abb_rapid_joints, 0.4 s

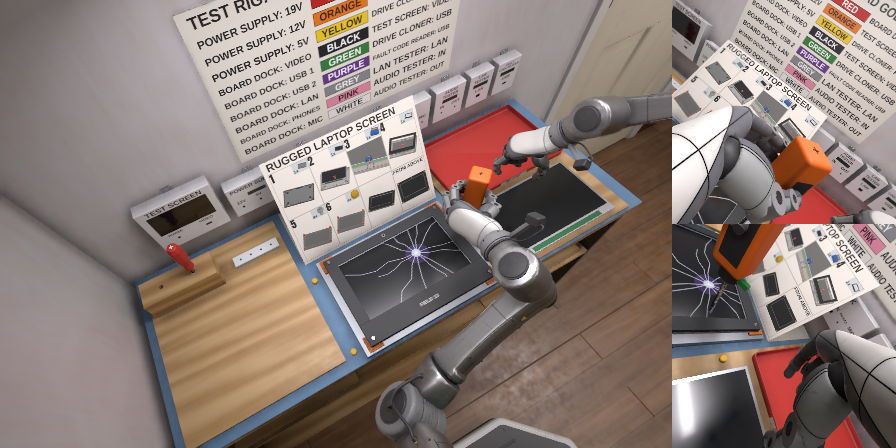R joints 109 64 -140 86 -27 20 132, 701 -308 942, 0 -14 -99, 76 64 -9, 46, tips 12 8 133, 17 93 134, 6 47 80, -11 43 71. L joints 46 7 -52 105 -18 -82 136, 667 -131 1037, 59 -72 -36, -77 -64 2, 35, tips 14 -24 134, 25 -75 135, 7 -76 135, -11 -77 131. Torso joints 678. Base. Camera 335 300 1726, 51 -17 -85, -46 -88 -10
T_ROB_R: MoveAbsJ [108.9,64.3,-140.2,85.7,-26.7,20.0,131.6], vmax, fine, tool0;
T_ROB_R: g_MoveTo 45.6;
T_ROB_R: Set_thumb [11.7,8.1,132.9];
T_ROB_R: Set_index [16.6,93.1,133.9];
T_ROB_R: Set_middle [6.4,46.8,80.5];
T_ROB_R: Set_ring [-10.7,43.2,71.2];
T_ROB_L: MoveAbsJ [46.3,6.6,-52.3,105.4,-18.4,-81.9,135.6], vmax, fine, tool0;
T_ROB_L: g_MoveTo 35.5;
T_ROB_L: Set_thumb [14.3,-24.1,133.7];
T_ROB_L: Set_index [25.2,-75.3,135.4];
T_ROB_L: Set_middle [6.8,-76.2,135.5];
T_ROB_L: Set_ring [-11.3,-76.9,131.2];
Set_torso [678.4];
Set_base [0.0,0.0,0.0];

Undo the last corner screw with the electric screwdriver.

T_ROB_R: MoveAbsJ [108.9,64.3,-140.3,85.8,-26.7,19.9,131.6], vmax, fine, tool0;
T_ROB_R: g_MoveTo 45.8;
T_ROB_R: Set_thumb [11.4,8.1,133.5];
T_ROB_R: Set_index [16.6,93.2,133.9];
T_ROB_R: Set_middle [6.4,46.8,80.4];
T_ROB_R: Set_ring [-10.6,43.3,70.8];
T_ROB_L: MoveAbsJ [52.4,5.2,-48.9,87.2,-17.4,-72.4,140.3], vmax, fine, tool0;
T_ROB_L: g_MoveTo 20.7;
T_ROB_L: Set_thumb [18.2,-67.1,116.7];
T_ROB_L: Set_index [22.9,-50.3,127.4];
T_ROB_L: Set_middle [6.0,-62.0,131.3];
T_ROB_L: Set_ring [-11.1,-70.3,129.5];
Set_torso [679.6];
Set_base [-0.1,0.1,0.0];
